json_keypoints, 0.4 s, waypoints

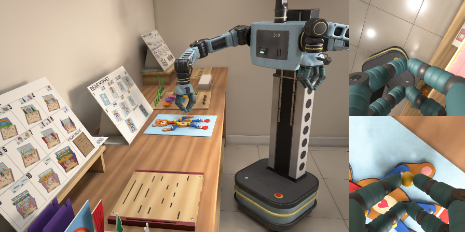R 574 -153 841, -1 3 -100, -97 24 1, 11, tips 19 -13 132, 19 14 132, -19 6 130, -19 -7 131. L 340 355 1004, 0 0 -100, 91 -41 0, 0, tips 19 7 130, 19 -7 130, -19 -8 131, -19 5 130. Base. Camera 1392 944 1343, -52 -77 -37, -81 58 -7
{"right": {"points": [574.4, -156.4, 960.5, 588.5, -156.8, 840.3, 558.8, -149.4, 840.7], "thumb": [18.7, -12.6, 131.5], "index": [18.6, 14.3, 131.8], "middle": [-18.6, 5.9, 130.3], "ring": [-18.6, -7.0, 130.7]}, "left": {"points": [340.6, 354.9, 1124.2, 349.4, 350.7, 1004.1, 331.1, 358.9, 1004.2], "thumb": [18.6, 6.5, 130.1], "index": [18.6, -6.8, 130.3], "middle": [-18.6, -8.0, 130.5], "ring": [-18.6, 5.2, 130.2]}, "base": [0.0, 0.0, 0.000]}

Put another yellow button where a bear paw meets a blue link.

{"right": {"points": [582.3, -149.3, 957.5, 593.1, -148.4, 837.5, 573.6, -143.6, 837.5], "thumb": [18.7, -7.8, 130.0], "index": [18.6, 6.2, 129.2], "middle": [-18.6, 1.5, 128.3], "ring": [-18.6, -2.7, 129.0]}, "left": {"points": [340.6, 354.4, 1124.3, 349.4, 350.3, 1004.3, 331.1, 358.5, 1004.3], "thumb": [18.6, 4.6, 129.6], "index": [18.6, -3.2, 129.0], "middle": [-18.6, -4.9, 129.4], "ring": [-18.6, 1.3, 128.5]}, "base": [-0.2, -0.1, 0.000]}
